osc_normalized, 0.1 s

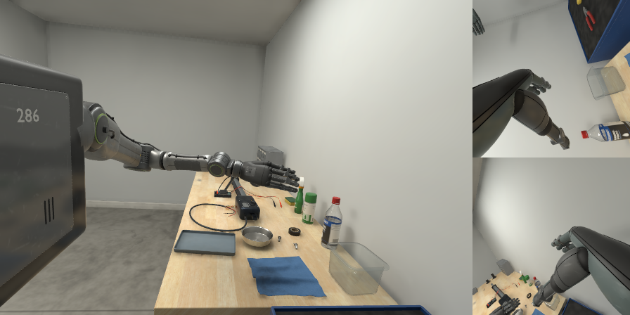R 719 -55 813, -8 88 -47, 93 23 29, 114, tips 18 -13 147, 25 124 148, 5 125 149, -15 125 145, -33 123 122. L 638 550 334, 88 33 -34, -42 88 -22, 114, tips 18 13 147, 25 -124 148, 5 -125 149, -15 -125 145, -33 -123 122. Camera 372 -270 575, 11 98 -17, 99 -9 8

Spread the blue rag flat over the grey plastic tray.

[0.000, 0.000, 0.000, 0.000, 0.000, 0.000, -1.00, 0.000, 0.000, 0.000, 0.000, 0.000, 0.000, 0.000, 0.000, 0.000, 0.000, 0.000, 0.000, 0.000, 0.000, 0.000, -0.024, -0.019, -0.117, -0.132, 0.089, 0.042, -1.00, 0.000, 0.000, 0.000, 0.000, 0.000, 0.000, 0.000, 0.000, 0.000, 0.000, 0.000, 0.000, 0.000, 0.000, 0.000]
